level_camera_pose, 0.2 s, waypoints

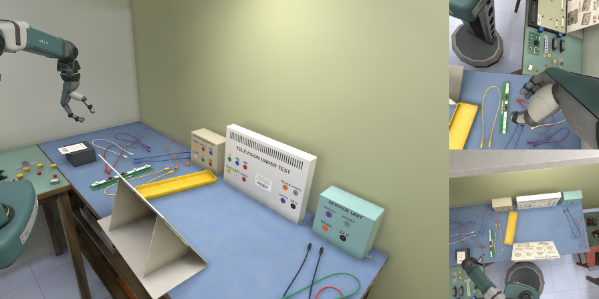R -521 386 1065, 60 79 9, -79 61 -7, 42, tips 15 18 124, 21 75 126, 4 75 125. Base. Camera 720, 2 43 90, 100 -5 0
R370597516560579509421561493042t500500500i500500500m500500500 B500500500

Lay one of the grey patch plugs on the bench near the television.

R370597516560579510421561493042 B500500563
